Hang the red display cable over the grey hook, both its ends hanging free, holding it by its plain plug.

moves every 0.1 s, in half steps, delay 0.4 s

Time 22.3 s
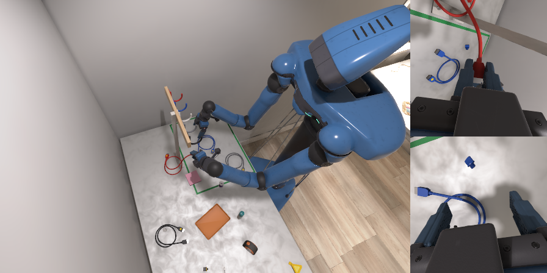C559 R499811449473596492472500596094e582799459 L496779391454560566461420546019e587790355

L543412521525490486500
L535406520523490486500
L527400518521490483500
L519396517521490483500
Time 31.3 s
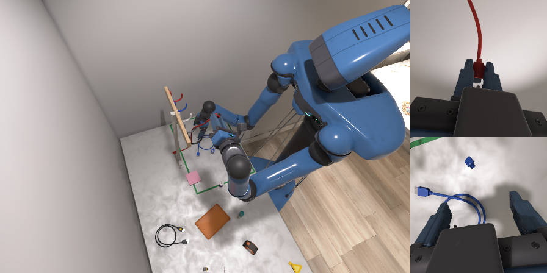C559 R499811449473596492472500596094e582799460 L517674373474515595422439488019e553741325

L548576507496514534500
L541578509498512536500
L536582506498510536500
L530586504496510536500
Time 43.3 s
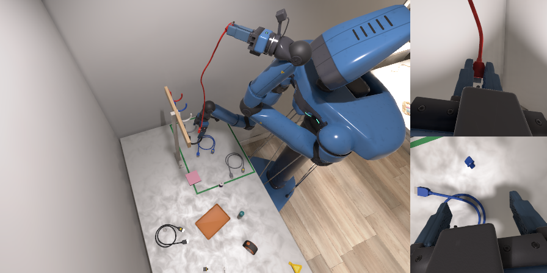C559 R499811449473596492472500596094e582799459 L523611417410495543460472413019e556690403

hold
hold
hold
hold
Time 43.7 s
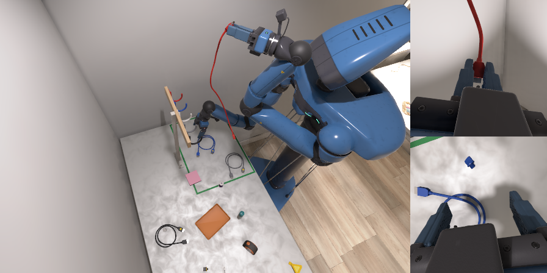C559 R499811449473596492472500596094e582799459 L523611417410495543460472413019e556690403

hold
hold
hold
hold
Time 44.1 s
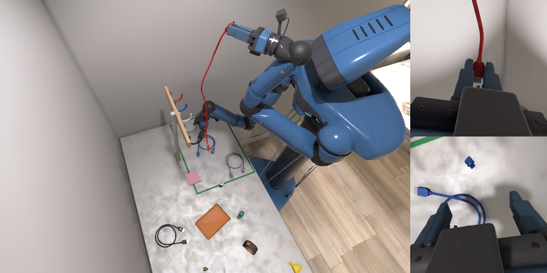C559 R499811449473596492472500596094e582799459 L523611417410495543460472413019e556690403

hold
hold
hold
hold
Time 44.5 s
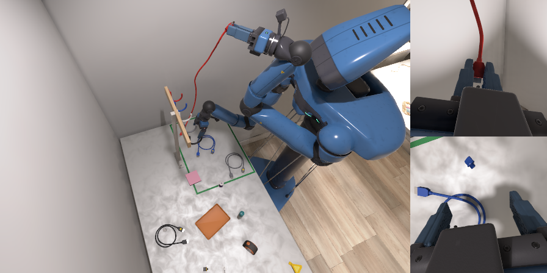C559 R499811449473596492472500596094e582799459 L523611417410495543460472413019e556690403

hold
hold
hold
hold
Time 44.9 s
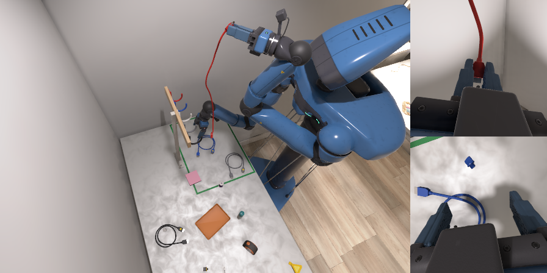C559 R499811449473596492472500596094e582799459 L523611417410495543460472413019e556690403

hold
hold
hold
hold
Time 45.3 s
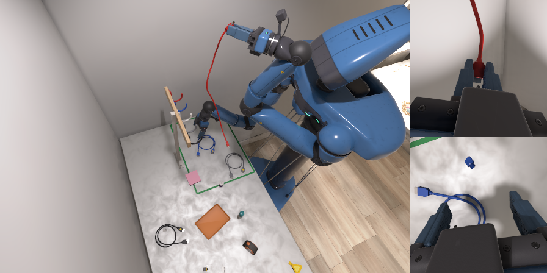C559 R499811449473596492472500596094e582799459 L523611417410495543460472413019e556690403

hold
hold
hold
hold
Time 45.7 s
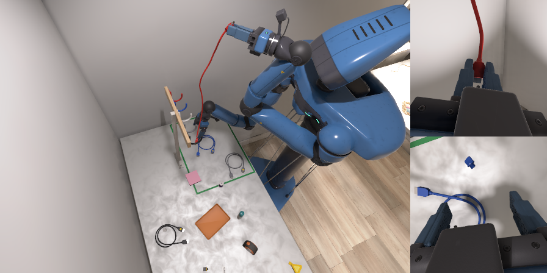C559 R499811449473596492472500596094e582799459 L523611417410495543460472413019e556690403

hold
hold
hold
hold
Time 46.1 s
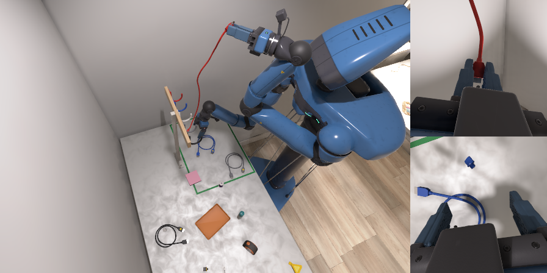C559 R499811449473596492472500596094e582799459 L523611417410495543460472413019e556690403

hold
hold
hold
hold
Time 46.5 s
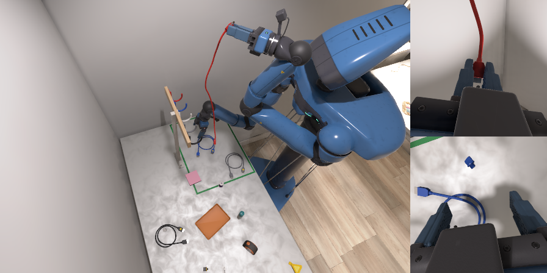C559 R499811449473596492472500596094e582799459 L523611417410495543460472413019e556690403

hold
hold
hold
hold
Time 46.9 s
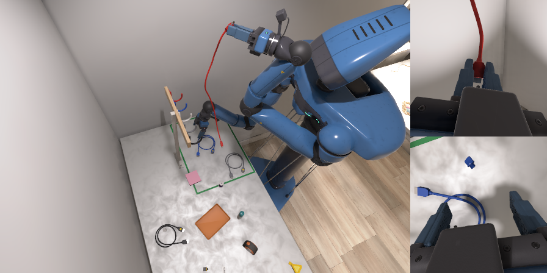C559 R499811449473596492472500596094e582799459 L523611417410495543460472413019e556690403

hold
hold
hold
hold
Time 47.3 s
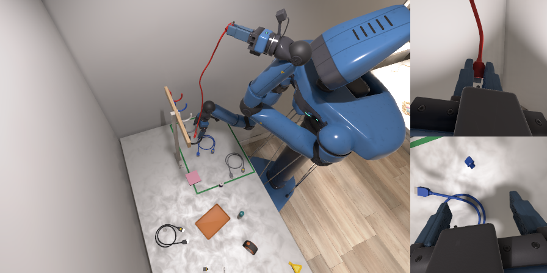C559 R499811449473596492472500596094e582799459 L523611417410495543460472413019e556690403

hold
hold
hold
hold
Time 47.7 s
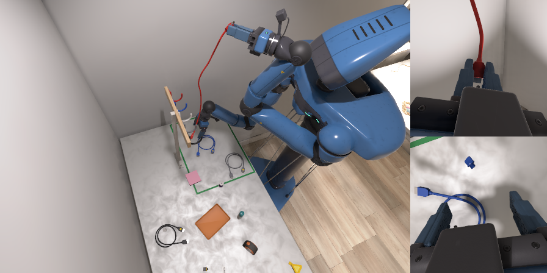C559 R499811449473596492472500596094e582799459 L523611417410495543460472413019e556690403

hold
hold
hold
hold
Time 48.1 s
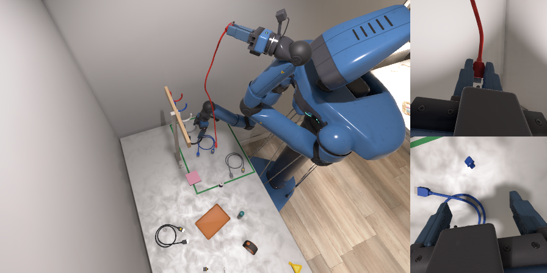C559 R499811449473596492472500596094e582799459 L523611417410495543460472413019e556690403

hold
hold
hold
hold
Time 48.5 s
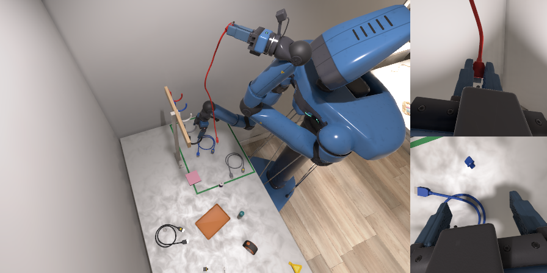C559 R499811449473596492472500596094e582799459 L523611417410495543460472413019e556690403

hold
hold
hold
hold
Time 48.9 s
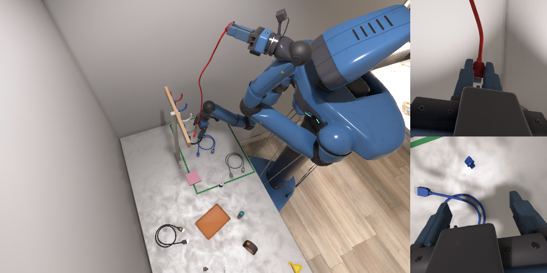C559 R499811449473596492472500596094e582799459 L523611417410495543460472413019e556690403

hold
hold
hold
hold
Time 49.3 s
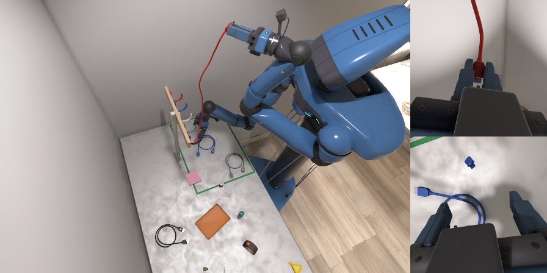C559 R499811449473596492472500596094e582799459 L523611417410495543460472413019e556690403

hold
hold
hold
hold
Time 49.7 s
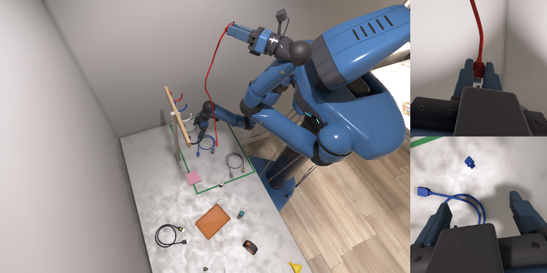C559 R499811449473596492472500596094e582799459 L523611417410495543460472413019e556690403

hold
hold
hold
hold
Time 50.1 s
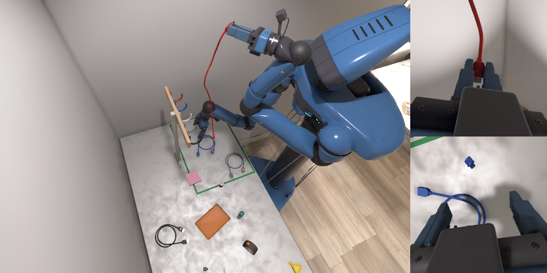C559 R499811449473596492472500596094e582799459 L523611417410495543460472413019e556690403

hold
hold
hold
hold
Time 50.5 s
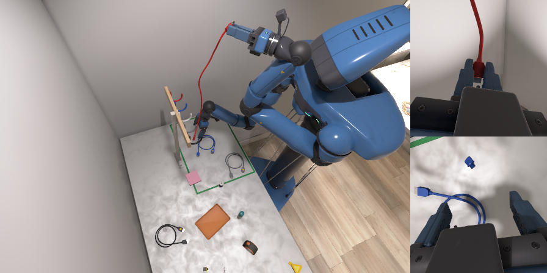C559 R499811449473596492472500596094e582799459 L523611417410495543460472413019e556690403

hold
hold
hold
hold
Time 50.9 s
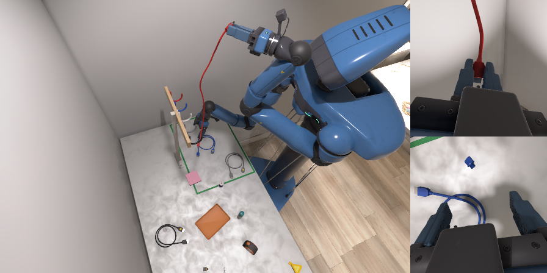C559 R499811449473596492472500596094e582799459 L523611417410495543460472413019e556690403

hold
hold
hold
hold
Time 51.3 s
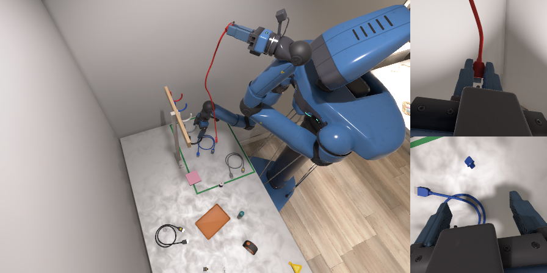C559 R499811449473596492472500596094e582799459 L523611417410495543460472413019e556690403

hold
hold
hold
hold
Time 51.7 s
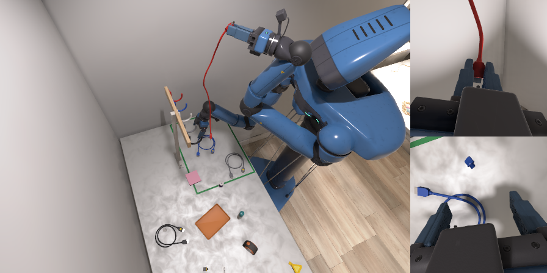C559 R499811449473596492472500596094e582799459 L523611417410495543460472413019e556690403

hold
hold
hold
hold
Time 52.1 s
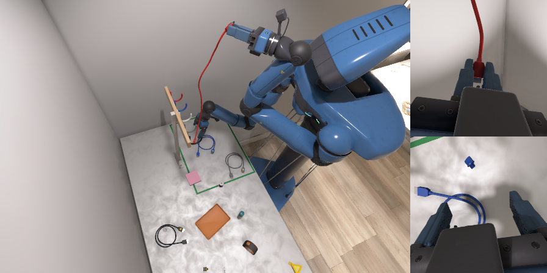C559 R499811449473596492472500596094e582799459 L523611417410495543460472413019e556690403

hold
hold
hold
hold
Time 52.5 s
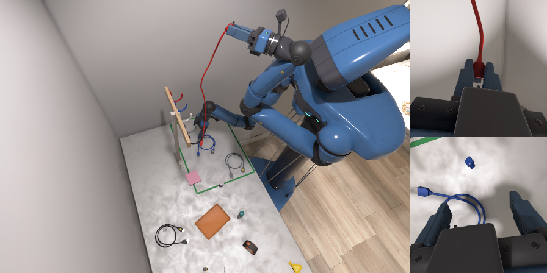C559 R499811449473596492472500596094e582799459 L523611417410495543460472413019e556690403

hold
hold
hold
hold
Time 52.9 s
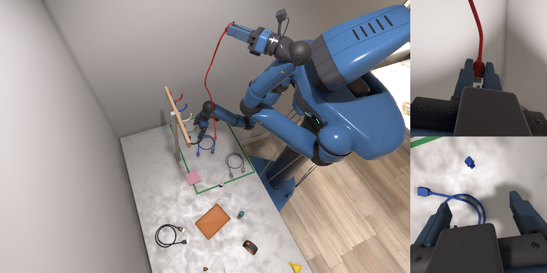C559 R499811449473596492472500596094e582799459 L523611417410495543460472413019e556690403

hold
hold
hold
hold
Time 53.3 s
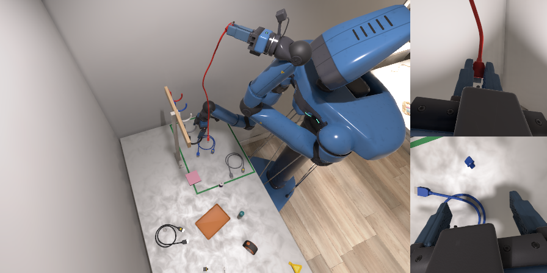C559 R499811449473596492472500596094e582799459 L523611417410495543460472413019e556690403

hold
hold
hold
hold
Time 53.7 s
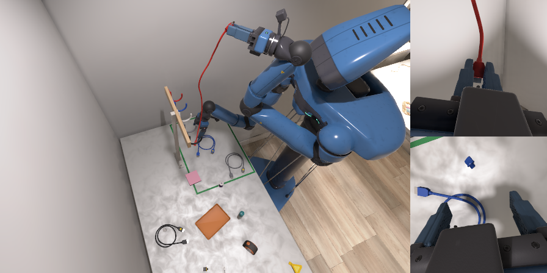C559 R499811449473596492472500596094e582799459 L523611417410495543460472413019e556690403

hold
hold
hold
hold
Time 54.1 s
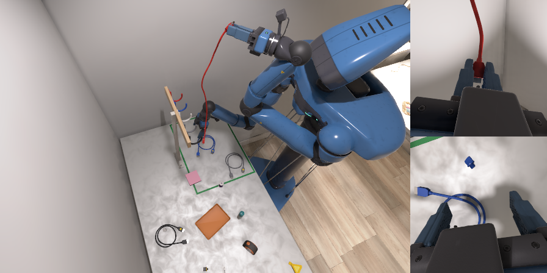C559 R499811449473596492472500596094e582799459 L523611417410495543460472413019e556690403

hold
hold
hold
hold
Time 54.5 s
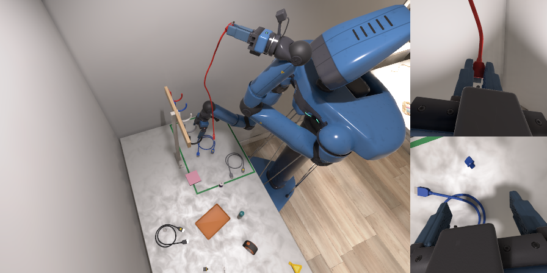C559 R499811449473596492472500596094e582799459 L523611417410495543460472413019e556690403

hold
hold
hold
hold
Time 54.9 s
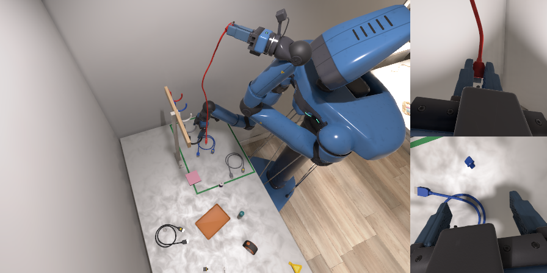C559 R499811449473596492472500596094e582799459 L523611417410495543460472413019e556690403

hold
hold
hold
hold
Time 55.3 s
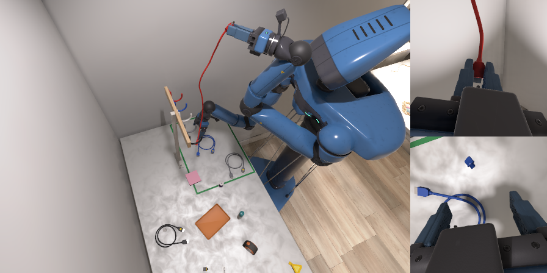C559 R499811449473596492472500596094e582799459 L523611417410495543460472413019e556690403

hold
hold
hold
hold
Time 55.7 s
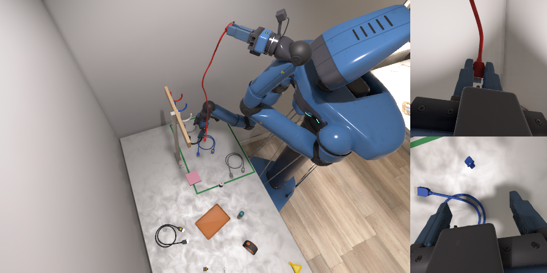C559 R499811449473596492472500596094e582799459 L523611417410495543460472413019e556690403

hold
hold
hold
hold
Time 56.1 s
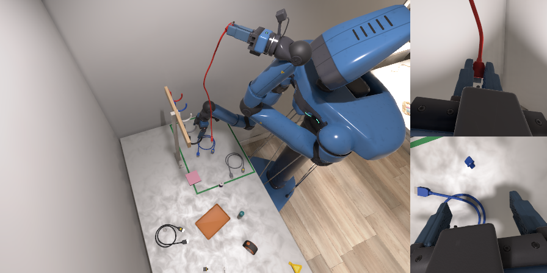C559 R499811449473596492472500596094e582799459 L523611417410495543460472413019e556690403

hold
hold
L498510498
L494524496
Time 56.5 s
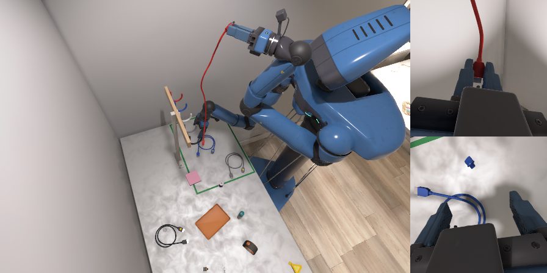C559 R499811449473596492472500596094e582799459 L523611417410495543460472413019e556690403

L491538491498500498500
L489548489
L489550489
L489550491500500498500
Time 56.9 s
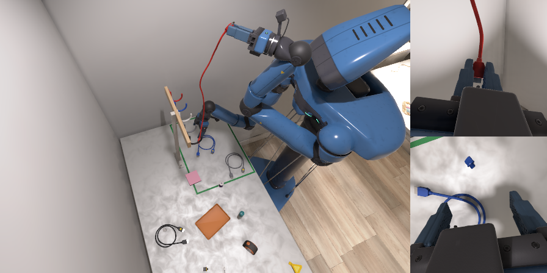C559 R499811449472596492472500596094e582799459 L523612417410495543460472413019e556691403

L489550491498500496500
L487554491
L485560489498500496500
L485564487496500494500
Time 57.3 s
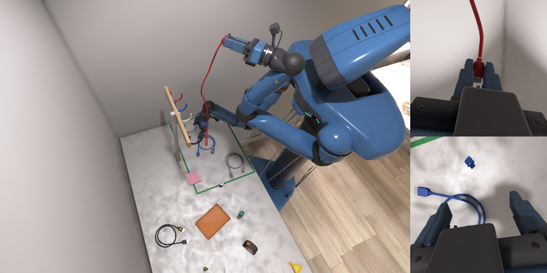C559 R499812449473596492472500596094e582799459 L521622415410496543459471413019e553700400

L487562489
L487556489498500496500
L489552491
L489550491498500498500
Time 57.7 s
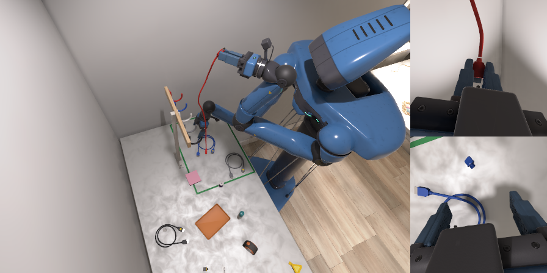C559 R499811449472596492472500596094e582799459 L518634413410499543459472413019e550711396

L489548491498500498500
L491542491
L492532493
L494522496500500498500
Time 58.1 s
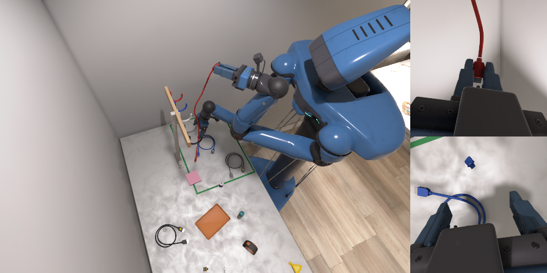C559 R499811449473596492472500596094e582799459 L515647410410502543458472414019e549723392

L498510500
L500502500
hold
hold
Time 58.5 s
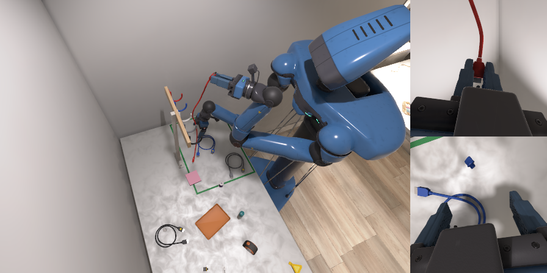C559 R499812449473596492472500596094e582799459 L512657408410503543457471414019e550733388

hold
hold
hold
hold
